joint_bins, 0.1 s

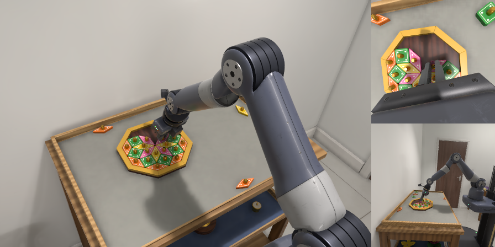R joints -1 55 76 8 25 -15, 666 27 40, 40 7 -91, 16 -99 0, 12. Torso joints 503. Base. Camera -41 414 831, 61 -41 -67, -53 -85 4

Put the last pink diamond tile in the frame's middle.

128 128 128 128 128 128 51 128 128 128 128
